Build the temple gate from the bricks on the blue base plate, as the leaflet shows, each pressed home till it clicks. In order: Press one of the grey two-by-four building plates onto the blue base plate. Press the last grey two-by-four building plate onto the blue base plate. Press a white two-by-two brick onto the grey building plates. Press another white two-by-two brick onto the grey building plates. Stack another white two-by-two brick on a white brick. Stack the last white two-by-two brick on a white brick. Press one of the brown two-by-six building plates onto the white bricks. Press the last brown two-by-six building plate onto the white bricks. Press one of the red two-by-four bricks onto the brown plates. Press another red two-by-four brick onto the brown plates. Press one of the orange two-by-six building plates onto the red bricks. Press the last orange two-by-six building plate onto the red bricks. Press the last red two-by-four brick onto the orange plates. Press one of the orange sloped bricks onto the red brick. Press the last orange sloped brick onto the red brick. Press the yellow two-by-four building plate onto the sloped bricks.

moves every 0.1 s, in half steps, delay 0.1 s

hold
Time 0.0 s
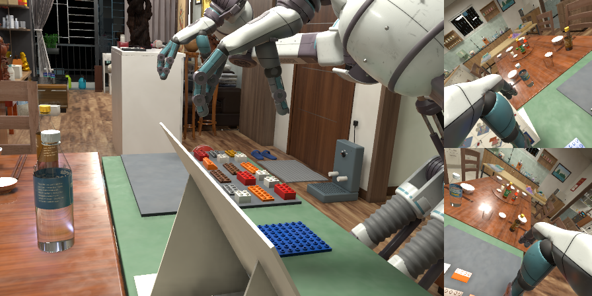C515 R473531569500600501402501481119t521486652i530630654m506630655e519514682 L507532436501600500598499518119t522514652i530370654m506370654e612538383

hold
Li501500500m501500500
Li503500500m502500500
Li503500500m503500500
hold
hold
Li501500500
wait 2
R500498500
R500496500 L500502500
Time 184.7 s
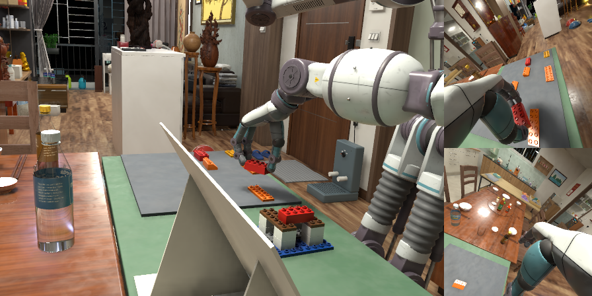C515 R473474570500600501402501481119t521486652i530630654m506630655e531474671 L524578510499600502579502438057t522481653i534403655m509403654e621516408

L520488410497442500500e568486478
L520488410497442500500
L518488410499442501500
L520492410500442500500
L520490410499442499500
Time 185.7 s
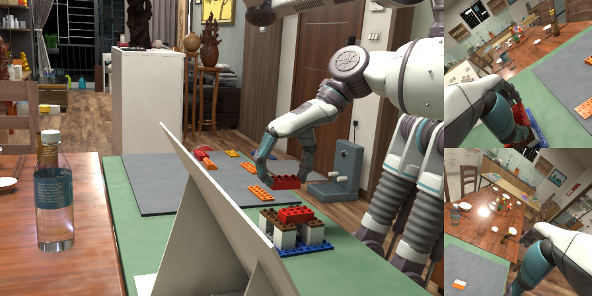C515 R473475570500600501402501481119t521486652i530630654m506630655e531474671 L534573465498600501595502532057t522481653i534403655m509403654e650508399

L503540483e507510507
L503538497
L500526500499500499500
L497510500
L500504500
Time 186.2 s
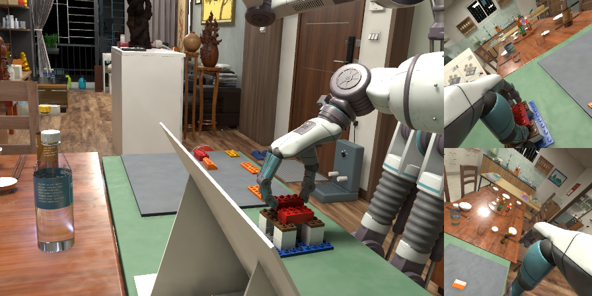C515 R473474570500600501402501481119t521486652i530630654m506630655e531474671 L535581460499600500592502538057t522481653i534403655m509403654e652510400

hold
hold
hold
L501500493500502500500
L504502487
L503502489
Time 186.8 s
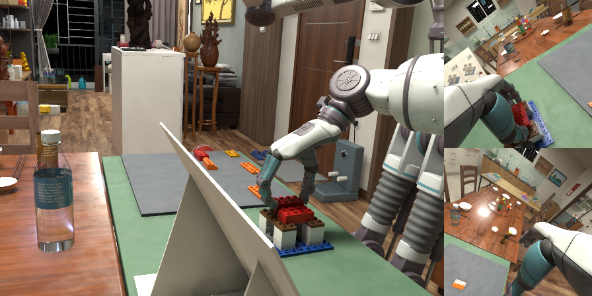C515 R473474570500600501402501481119t521486652i530630654m506630655e531474671 L535582459499600499593501538057t522481653i534403655m509403654e652510400

L501502496
hold
L500502500
L500504500
L500506500
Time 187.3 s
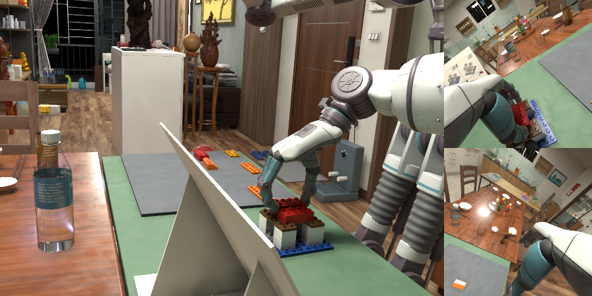C515 R473474570500600501402501481119t521486652i530630654m506630655e531474671 L536582458499600499593501537057t522481653i534403655m509403654e653509399

L501508499
L501512499
L500514500
L501518499
L501520499
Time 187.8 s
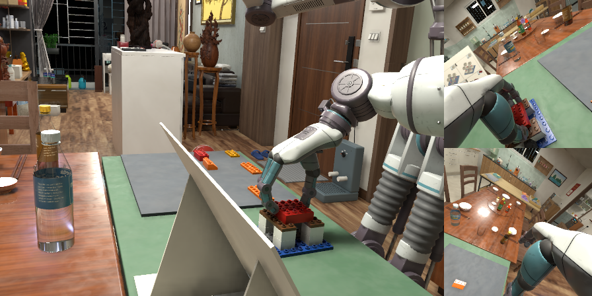C515 R473474570500600501402501481119t521486652i530630654m506630655e531474671 L535583458498600499593502537057t522481653i534403654m509403654e653509400

L501518499
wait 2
L501510499
L501504499
L501504499
hold
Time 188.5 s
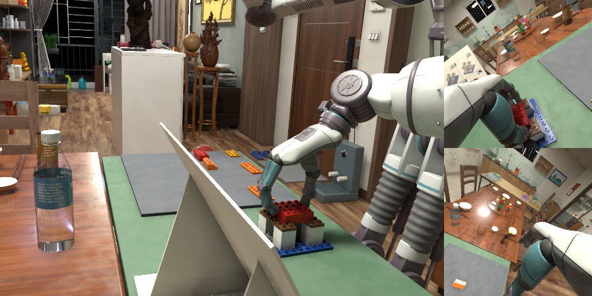C515 R473475570501600501402501481119t521486652i530630654m506630655e531474671 L535584458499600499593501537057t522481653i534403654m509403654e653509400

hold
hold
L500502500t501476496i499512499m500512498
Lt500492499i500504499m500504499
L500500500t500501500i500499500m499500500
L501498501m500499500
